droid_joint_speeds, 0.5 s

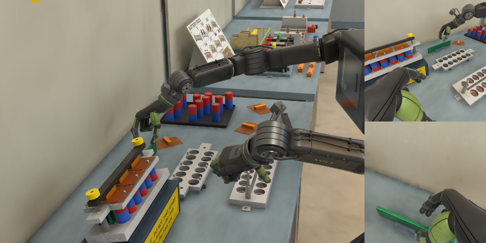R joints 79 13 -80 46 60 -48 65, 735 -74 94, 11 40 -91, 95 -30 -2, 31, tips 15 22 124, 24 67 126, 6 70 125, -10 40 66, -22 39 60. L joints 64 73 -51 82 119 -77 -13, 471 368 204, -24 -44 -86, -88 47 1, 96, tips 15 12 123, 24 -105 124, 6 -106 125, -10 -40 66, -22 -39 60. Torso joints 433. Base. Camera 610 1436 822, 0 -91 -40, -100 2 -4

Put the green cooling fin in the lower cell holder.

[-0.03, -0.07, 0.01, -0.11, 0.00, 0.05, -0.04, 0.79, 0.000, 0.003, -0.002, 0.000, -0.004, -0.002, 0.000, -0.009, -0.002, 0.000, 0.002, -0.001, 0.000, 0.000, 0.000, 0.00, 0.00, 0.00, 0.00, 0.00, 0.00, 0.00, 0.00, 0.000, 0.000, 0.000, 0.000, 0.000, 0.000, 0.000, 0.000, 0.000, 0.000, 0.000, 0.000, 0.000, 0.000, 0.000, 0.000, 0.000, 0.000, 0.000]
